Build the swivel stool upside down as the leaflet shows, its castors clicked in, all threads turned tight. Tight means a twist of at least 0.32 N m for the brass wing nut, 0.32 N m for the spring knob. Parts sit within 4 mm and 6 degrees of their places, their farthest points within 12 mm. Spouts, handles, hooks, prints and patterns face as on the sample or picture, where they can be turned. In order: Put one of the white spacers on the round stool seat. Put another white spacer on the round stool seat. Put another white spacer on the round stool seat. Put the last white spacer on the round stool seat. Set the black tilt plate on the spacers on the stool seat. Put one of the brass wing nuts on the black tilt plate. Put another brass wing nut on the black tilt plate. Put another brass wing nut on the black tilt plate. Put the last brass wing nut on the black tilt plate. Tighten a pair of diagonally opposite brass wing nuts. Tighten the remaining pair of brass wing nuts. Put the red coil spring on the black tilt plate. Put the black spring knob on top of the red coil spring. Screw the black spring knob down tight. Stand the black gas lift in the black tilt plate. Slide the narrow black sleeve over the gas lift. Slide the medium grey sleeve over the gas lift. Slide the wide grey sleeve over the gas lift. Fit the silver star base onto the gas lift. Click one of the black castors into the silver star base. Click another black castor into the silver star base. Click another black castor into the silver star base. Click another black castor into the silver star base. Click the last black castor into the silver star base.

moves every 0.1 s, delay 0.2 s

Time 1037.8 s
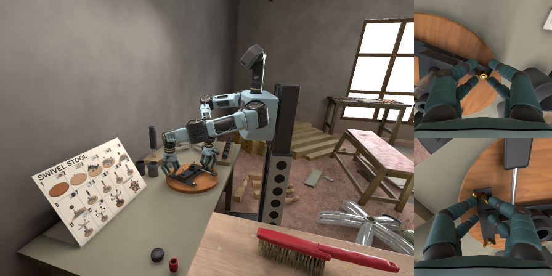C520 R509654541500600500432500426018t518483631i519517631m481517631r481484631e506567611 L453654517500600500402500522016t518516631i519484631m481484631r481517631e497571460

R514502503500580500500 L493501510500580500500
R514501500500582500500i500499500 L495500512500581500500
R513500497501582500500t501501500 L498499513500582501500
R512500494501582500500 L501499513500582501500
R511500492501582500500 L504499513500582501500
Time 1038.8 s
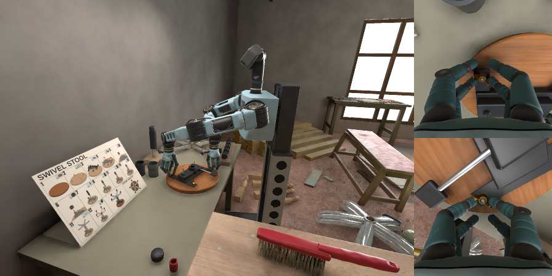C520 R517655540500600500470500595018t519483631i519517631m481517631r481484631e513585614 L451656525500600500568500573016t518516631i519484631m481482631r481517631e496572469

R495500489500582500500 L513499501500581499500
R495500492501568500500 L511499500500568499500
R496500495501545500500i500498499 L508499499500545499500
hold
hold
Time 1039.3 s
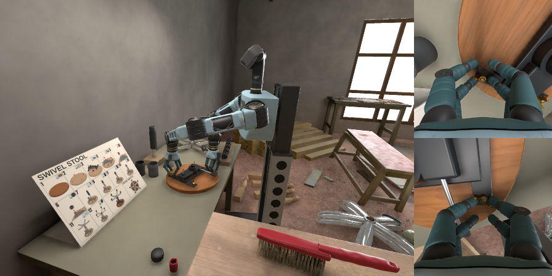C520 R516655535500600500571500570017t519484631i519517632m481517631r481484631e518595611 L455655526500600500597500474016t518516631i519484631m481483631r481517631e496570468

Rt499500499 Lm500502499
hold
R502499501500496500500 L501499501500496500500
R504496503499475500500i500498499 L497496502500475500500
R506492506499451500500 L493492502500451500500
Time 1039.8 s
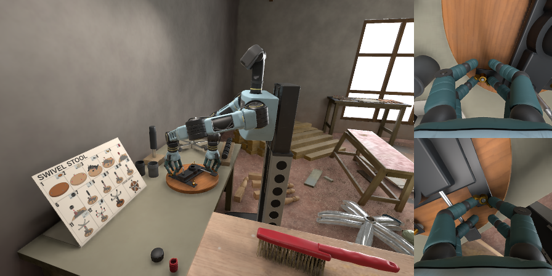C520 R515655534500600500583499555017t518484631i519517631m481517631r481484631e519597610 L456655526500600500590500456016t518516631i519484631m481483631r481517631e496570468

R507489509499432500500 L490489501500432500500
R506487512500423500500t501500501i500501501 L489487499500423501500m500501500
R503489513500420500500i500501501 L489488496500420501500m500499500
R501491513500419500500 L490490494500419501500
R498494512500419500500 L491494491500419500500
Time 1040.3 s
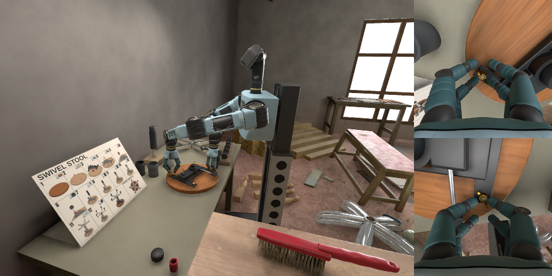C520 R517653537500600500535500594016t518484631i519515631m481517631r481484631e516590613 L454653526501600500599499516016t518516631i519484631m481485631r481517631e495570469

R496496512500419500500 L493496489500419500500
R493498510500419500500 L496498487500419500500
R491499508500419500500 L499499487499418500500
R489499505500418500500 L503499488499418500500
R488500503500418500500 L505500488500418500500e500497491
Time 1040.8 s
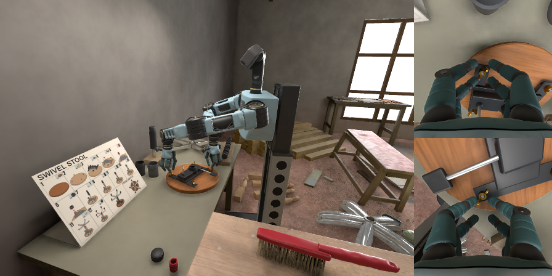C520 R516650542500600500432500573017t519484631i519516631m481517631r481484631e511579616 L450650523500600500529499596016t518516631i519484631m481484631r481517631e495569467

R488501501500418500500 L507500489500419500500
R488502498500419500500 L509502490500419500500
R489506495500419500500 L511506492500419500500
R491511494500427500500 L511511495500427500500
R497513497500468500500 L506513498500468500500
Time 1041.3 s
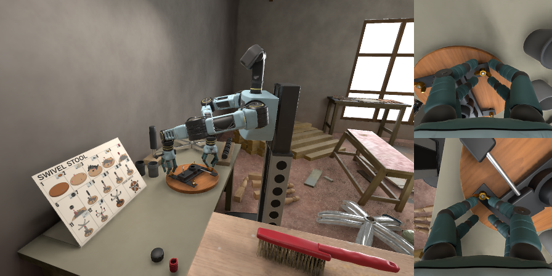C520 R511651543500600500404500470017t519484631i519516631m481517631r481484631e508570615 L451651518500600500427500568016t518516631i519484631m481484631r481516631e496568462

R503513502500516500500 L499513501500516500500
R508509506500554500500 L493509504499554500500
R512505506500573500500 L491504507500572500500
R514502504500579500500 L492501509500579500500
R514502502500581500500m500499500 L494500511500581500500
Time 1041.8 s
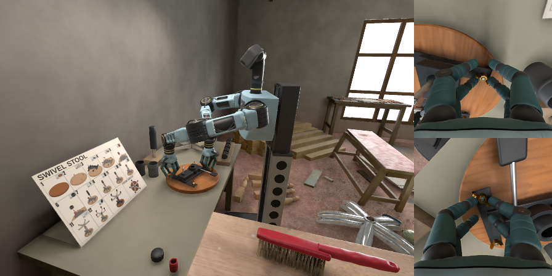C520 R510655542500600500418500443017t519483632i519516631m481517631r481484631e507570612 L452655517500600500410500543016t518516631i519484631m481484631r481517631e497571462

R514501498500582500500 L497500512500582501500
R513500496500582500500t500500499i500500499 L500500513500582501500
R511500493501582500500 L502500513500581500500
R509500490501581500500 L505499512500581500500
R507500488501581500500 L507499511500581500500
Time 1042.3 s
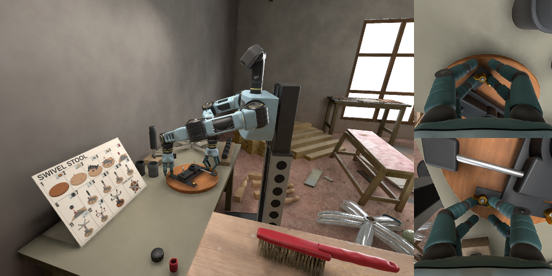C520 R515656543500600500412500547018t519483631i519517631m481517631r481484631e511579616 L450656522500600500496500600016t518516631i519484631m481483631r481517631e496572468

R505499487500582501500t500501500i500499500 L510499509501582500500m500501501
R502499487500582501500m500498500 L511499507501582500500
R499500488500582501500t500504499i500494498m500493498r500506498 L512499505501582500500m500502500
R496500489500582500500t500507497i500488496m500489496r500511496 L513500502500581500500
R495499490500573500500m500489496 L512499500500573500500
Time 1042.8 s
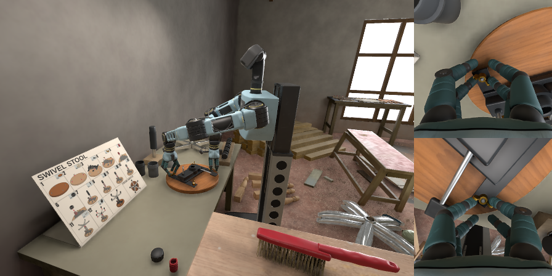C520 R517655538500600500503500600019t518483631i519518631m481516631r481484631e516590614 L452656526500600500588500547016t518516631i519484631m481482632r481517631e496572470

R498496496500532500500t500504499i500494498m500495498r500504499 L506496500500532500500
R503493502500484501500t500501500i500497499m500501500r500499501 L498492501500484500500
R505489507500446501500t500500501i500499500m500503502r500497502 L492489501500446500500e499494504
R506487511500427500500m500503502 L490487499500427500500m500502499
R503488513500421500500t500496502i500505502m500509503r500492503 L489488496500421500500m500500499
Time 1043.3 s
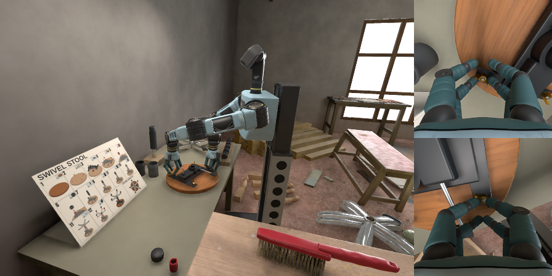C520 R516655535500600500567500574009t518487629i519512629m481507628r481492628e519596611 L455655526500600500598500479016t518516631i519484631m481483632r481517631e496571468

R501491513500419500500r500493502 L490491493500419500500
R498494513500419500500m500506501 L491494491500419500500m500499500
R496497512500419500500 L493496489500419500500
R493498510500419500500 L497498488500419500500
R491499508500419500500i500501500 L499499487500419500500
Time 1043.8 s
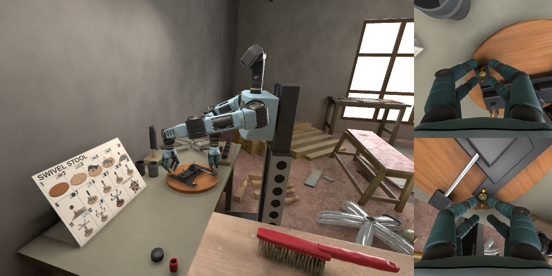C520 R517651540500600500470500595016t518484631i519515631m481516631r481485631e514585615 L451651525500600500568500574016t518516631i519484631m481484631r481517631e495569468

R489499506501419500500 L503499488500419500500
R488499503501418500500 L505499488499418500500
R488500500500418500500 L507500489499418500500e502497489
R489502497500418499500 L509502490500418500500e501498490
R489507495500419500500 L511507493500419500500
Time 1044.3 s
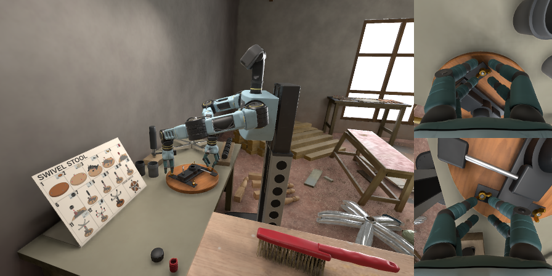C520 R513650543500600500401500515017t518483632i519517631m481517631r481484631e510574616 L450650520500600500464500593016t518516631i519484631m481484631r481517631e496569464

R491511494500427500500 L511511495500427500500
R497513497500468500500 L506513498500468500500
R503513502500516500500 L499512501500516500500
R508509505500554500500 L493509504500554500500
R511505506500573500500 L491505507500572500500
